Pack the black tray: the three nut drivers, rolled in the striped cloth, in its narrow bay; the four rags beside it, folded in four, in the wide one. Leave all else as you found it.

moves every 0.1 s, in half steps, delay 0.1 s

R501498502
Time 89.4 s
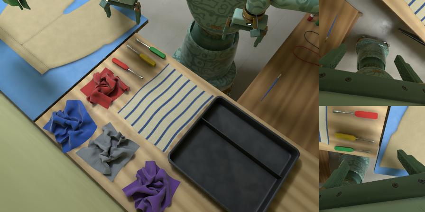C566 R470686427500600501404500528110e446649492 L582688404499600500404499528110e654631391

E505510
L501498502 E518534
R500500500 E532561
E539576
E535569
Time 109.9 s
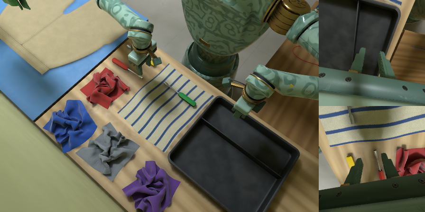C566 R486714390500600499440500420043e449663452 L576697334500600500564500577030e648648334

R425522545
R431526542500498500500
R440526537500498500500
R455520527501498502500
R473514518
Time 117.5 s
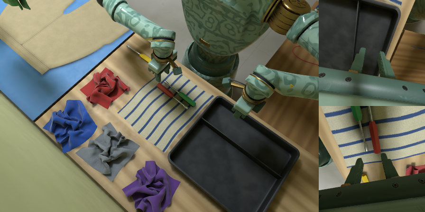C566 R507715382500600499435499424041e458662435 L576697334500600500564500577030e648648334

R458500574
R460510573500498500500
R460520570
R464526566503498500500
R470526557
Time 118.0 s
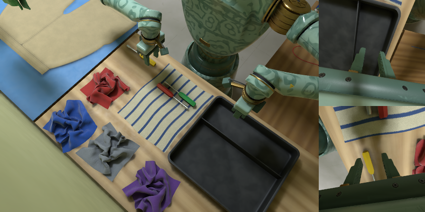C566 R496716402500600499436499423044e448663455 L576697334500600500564500577030e648648334

R478522542
R485516528
R493508514
hold
hold
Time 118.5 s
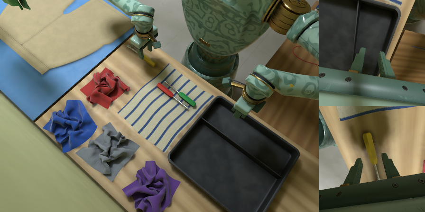C566 R491722412500600500437500423044e445666467 L576697334500600500564500577030e648648334

hold
R498510501
R498522501498498501500
R497534503
R497540503
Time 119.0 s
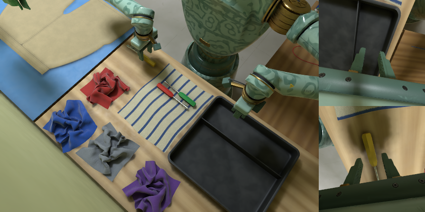C566 R490726412499600500437500422044e445669468 L576697334500600500564500577030e648648334

R497532503
R498520501
hold
hold
hold
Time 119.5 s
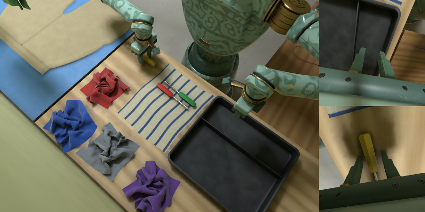C566 R490731412499600500437500422044e446673469 L576697334500600500564500577030e648648334

hold
R501500502500500500463
hold
hold
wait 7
R500480500e499496498
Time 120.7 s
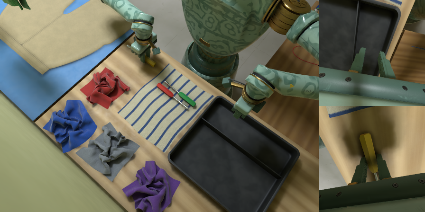C566 R490732413499600500437500422023e446673469 L576697334500600500564500577030e648648334

R502460499
R503446495
R510438487
R519448466502502499500
R529468447
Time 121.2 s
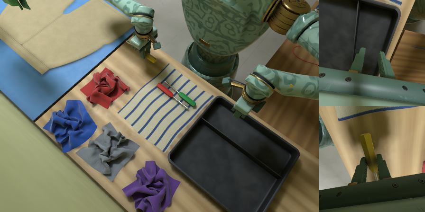C566 R491719410499600500437499422023e445664463 L576697334500600500564500577030e648648334

R532482436
R532486436
R534490435
R534492435497502500500
R534494435e535504439
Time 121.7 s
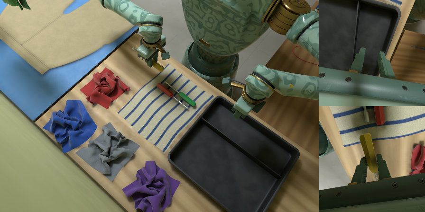C566 R499715394500600501436500423023e451661447 L576697334500600500564500577030e648648334

R534496435e539508441
R537498435499500498500
R538500437499502498500
R538504437
R538508437
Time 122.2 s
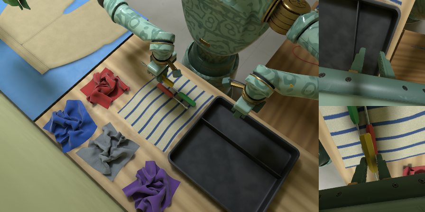C566 R510714373500600500435500424023e465662427 L576697334500600500564500577030e648648334

R538514437
R537518438
R536524441499502498500
R533532446
R523546465
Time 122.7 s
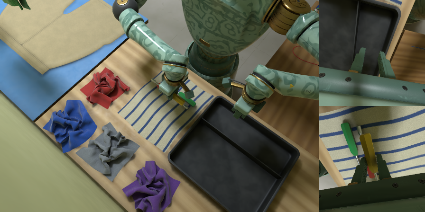C566 R519719358500600501435500424023e478664417 L576697334500600500564500577030e648648334

R510554484
R503546495
R500532500
R501516502
hold
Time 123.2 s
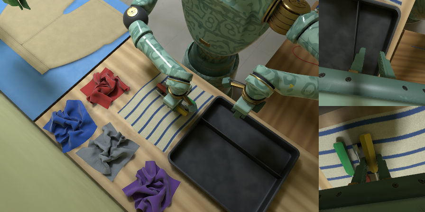C566 R522730352500600500435500424023e485672414 L576697334500600500564500577030e648648334

hold
R498498501500502500510
R498498501500502500506
hold
hold
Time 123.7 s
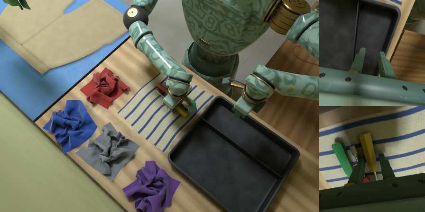C566 R522731352500600500434500425028e485672414 L576697334500600500564500577030e648648334

hold
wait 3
R501488502
R503474503500498500524
R504462507
R507460515501500502540
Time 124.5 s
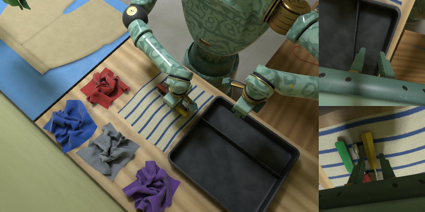C566 R522727353500600500435500424049e484671414 L576697334500600500564500577030e648648334

R512472524501500502540
R516490531500500500531
R513502528
R510508518e495510504
Re501512502
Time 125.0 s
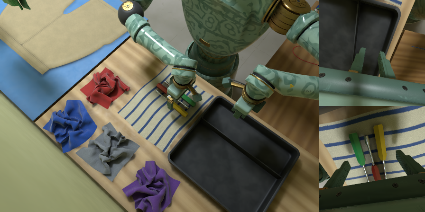C566 R526724359500600500434500425104e481668416 L576697334500600500564500577030e648648334

hold
hold
hold
R500508500500500500496
R502516499500500500490
R503524497
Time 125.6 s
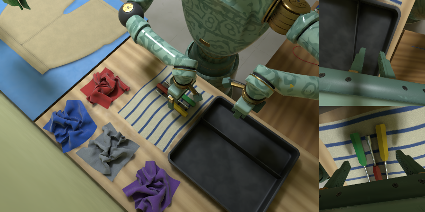C566 R526725359500600500434500425100e481669416 L576697334500600500564500577030e648648334

R503528497
R503524497
R502514499
R500506500
R498500501500500500497
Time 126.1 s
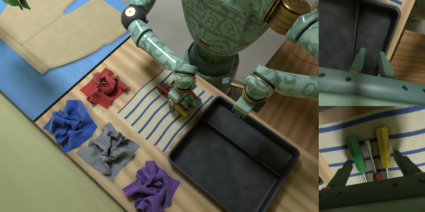C566 R526731359500600500435500424094e483673416 L576697334500600500564500577030e648648334

hold
R500498500
hold
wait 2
R500500500500500500494
R500498500500502500487
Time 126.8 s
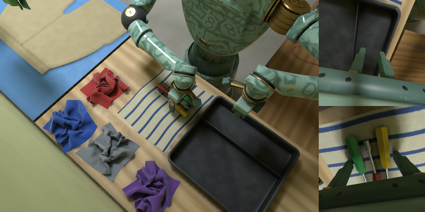C566 R526731359500600500435500424091e483673416 L576697334500600500564500577030e648648334

hold
hold
R501500502500500500493
hold
R500500500500500500493
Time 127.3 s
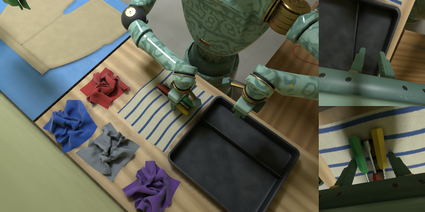C566 R526731358500600500434500425071e483673416 L576697334500600500564500577030e648648334

hold
hold
R501498502500500500495
hold
hold
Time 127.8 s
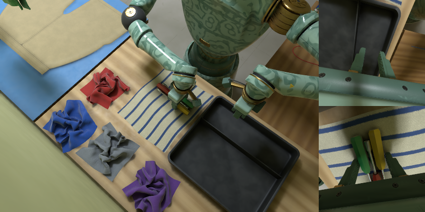C566 R526731358500600500434500425059e483673416 L576697334500600500564500577030e648648334

hold
R500480503499498498510 L500498506
R498460504497498500504 L499500514
R496446514 L489504527
R491442526501498502482 L481512540
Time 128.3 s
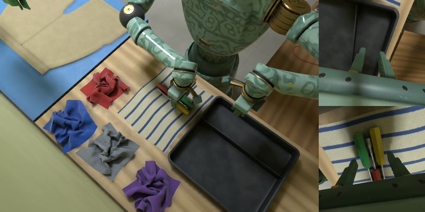C566 R526725359500600499435499424063e481671416 L575697336500600500564500577030e648648334

R482456547 L473518549
R477476566500498500489 L468520555500500500497
R477488575 L467522554
R478492576502500499487 L466526550
R479496575503500500500 L467532548
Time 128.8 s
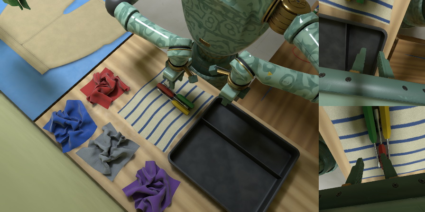C566 R520716377500600499435499424026e467662425 L566704351500600500564500577027e635648329

R482500575501498502500e459500542 L467538548
R487510568e468510537 L471546546
R491522557e476516533 L474556540
R497530547e483522527 L477558532
R500532537 L482556525
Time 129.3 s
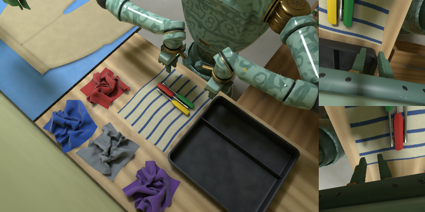C566 R517720393500600499436499423026e459665435 L558718362501600500564500577027e620655326

R501528526 L487544519
R502518514 L493528511
R501508507 L498512507
hold
hold
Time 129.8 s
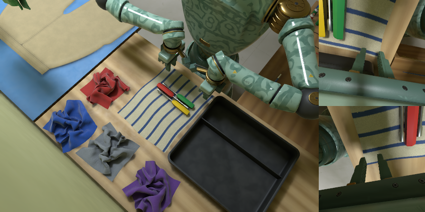C566 R517725397500600499436500423026e458669437 L556725365500600500564500577027e616660326

hold
hold
R501506502 L500508500
R501516502 L500516500
R500524500500502500500 L499524498
R500526500 L499528498
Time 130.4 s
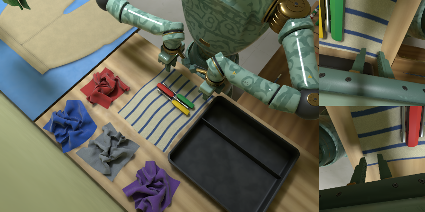C566 R517728397500600500436500423026e458671438 L556728365500600500564500577027e616662326

R500522500 L498522501
R500514500 L500512503
L501506502
L501506502500500500497
hold
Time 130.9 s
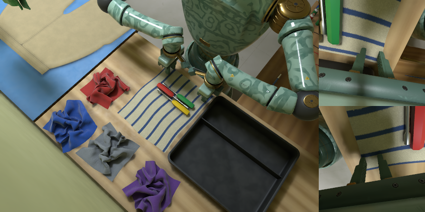C566 R517732397500600500436500424026e458674438 L556731365500600500564500577027e616664326

hold
hold
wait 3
L501506502500500500503
hold
L503506500500500500497
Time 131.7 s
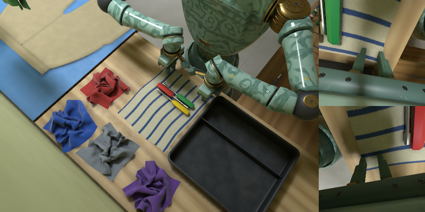C566 R517732397500600500436500424026e458674438 L556731365500600500564500576027e616664326

hold
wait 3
R500500500
R500502500 L500504500500500500503
R500504500
R500506500
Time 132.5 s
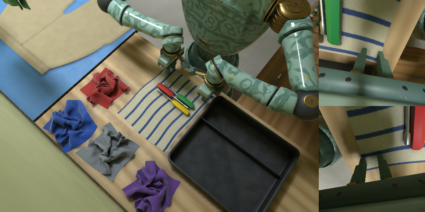C566 R517732397500600500436500424026e458674439 L556731365500600500564500576027e616664326

R500506500 L503502500500500500497
R500504500
R500506500500500500496 L500504500500500500497
R499506498 L499504498
R497504497500500500492 L497504497499500498495
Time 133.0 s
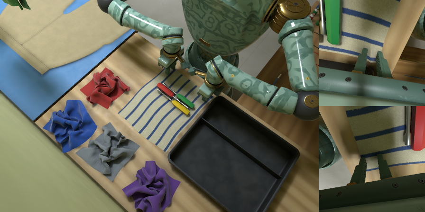C566 R517732397500600500436500424026e458674439 L556731365500600500564500576021e616664326

R496504495 L496504495
R496504495500500500495 L496504495500500500496
R496506495
R497504497500500500497 L499504496500500500497
R495504497 L498504494
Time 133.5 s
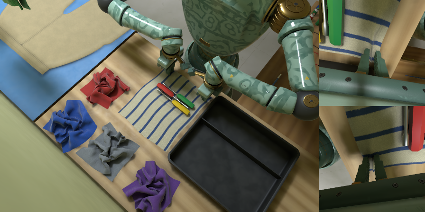C566 R517732396500600500435500424010e458674439 L555731364500600500565500576009e615664326

R496504495500500500497 L498504494500498500497
R497504497 L498502494
R497506497500500500495 L499504496
R496504495 L497504497
L497504497
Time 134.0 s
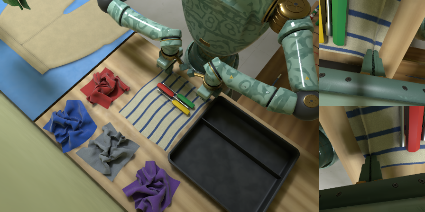C566 R516732395500600500435500424002e458674439 L554731363500600500564500577002e615664326

hold
L500502497
R497506500
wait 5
R497496500 L499494498
R496486498503500497500 L497484497503500497500
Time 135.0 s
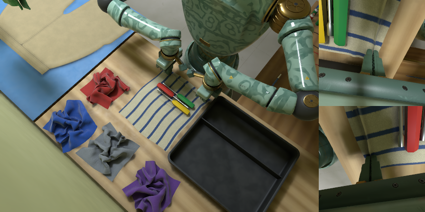C566 R516732395500600500435500424002e458674439 L554731363500600500564500577002e615664326

R495476494506498498500 L495474494505502496500
R492468491507498496500 L492468491505502493500
R491466489509500492500 L490468488508500491500
R487470488512500490500 L487470485512500490500
R486474483512500490500 L484474484514500488500
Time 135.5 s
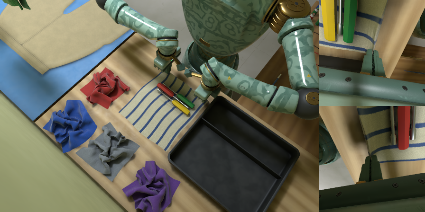C566 R513725393505600507436509424002e457668438 L552723360506600506564491576002e613658325

R483476480512500490500 L483476483514500488500
R482480479514500488500 L482480479512500490500
R482484479512500490500 L481484477512500490500
R481488477512500490500 L481488477512498490500
R481490477512500490500 L481490477512500490500
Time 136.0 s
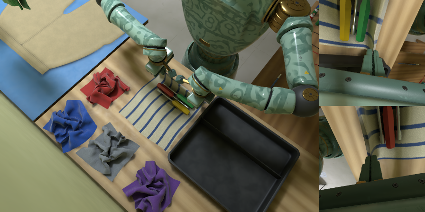C566 R508719387516597519438525426002e459665435 L547718354516597519563475574002e606655326

R482498476512500490500 L479496476512500490500
R482504476514500488500 L479502476514500488500
R481510477515500487500 L482510479514500486500
R482514479515498487500 L482514479514500486500
R486516483514498488500 L486516483514500488500
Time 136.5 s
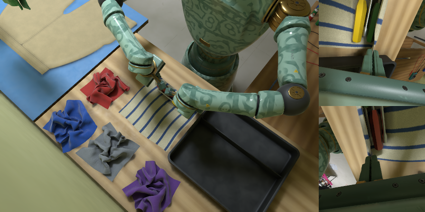C566 R503720380527591532442542431002e464666429 L541719348528591532559458569002e596656327

R488518486512500490500 L490518488512500490500
R492516491510500494500 L494516492508500494500
R496512495506500498500 L496512495505498496500
R500506500502500499500
hold
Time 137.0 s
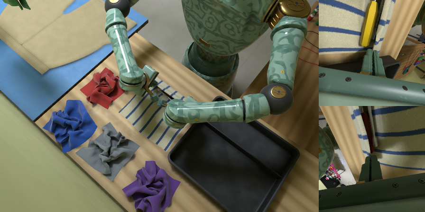C566 R500724377533585541445552435002e468668425 L539722345534585540555448565002e590659329

hold
hold
R496496495495502504500 L496498495494500505500
R492494491488502510521 L491496489488502510520
R492496491482500515500 L493496488482502515500
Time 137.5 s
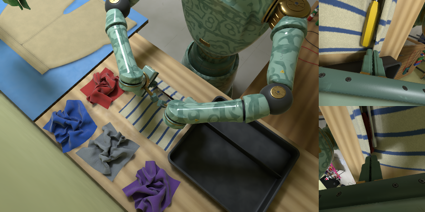C566 R499724376532587538444549434007e467667426 L538723344532587537556451567005e591659329

R491498489477500519504 L491500489477500519506
R485498482474500519500 L486500483476500521500
R481500477474500519500 L481500477477500519500
R478500474479502518500 L477498472479500518500
R480496473482502515500 L478498474482500515500
